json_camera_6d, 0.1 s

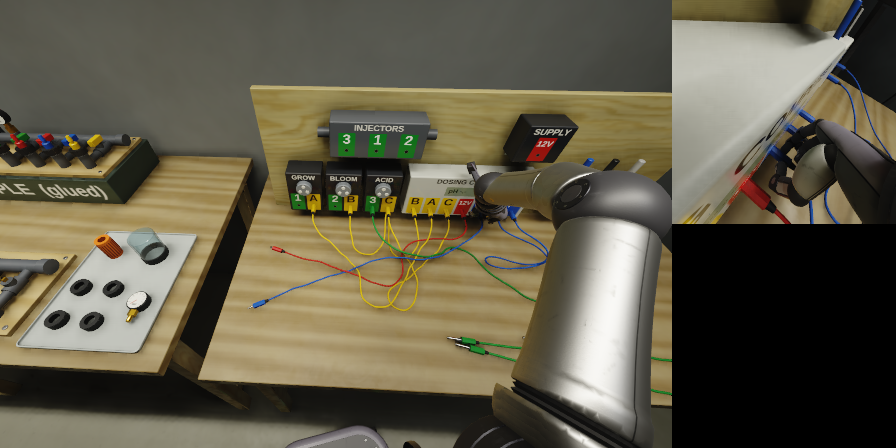R 396 -23 754, -17 32 93, 98 8 16, 6, tips 11 28 89, 15 53 93, 6 38 53, -8 37 47. Base. Head -12 48. Camera 603, 0 -67 -74
{"arm": {"position": [0.396, -0.023, 0.754], "rotation": [0.027, -0.945, 0.327, 0.984, 0.083, 0.157], "gripper": 0.006, "thumb": [0.011, 0.028, 0.089], "index": [0.015, 0.053, 0.093], "middle": [0.006, 0.038, 0.053], "ring": [-0.008, 0.037, 0.047]}, "base": [0.000, 0.000, 0.000], "head": [-0.209, 0.836]}

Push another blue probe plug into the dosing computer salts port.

{"arm": {"position": [0.395, -0.019, 0.721], "rotation": [0.036, -0.955, 0.294, 0.984, 0.084, 0.154], "gripper": 0.013, "thumb": [0.013, 0.022, 0.090], "index": [0.014, 0.059, 0.091], "middle": [0.006, 0.038, 0.058], "ring": [-0.008, 0.035, 0.052]}, "base": [0.000, 0.000, 0.000], "head": [-0.208, 0.836]}
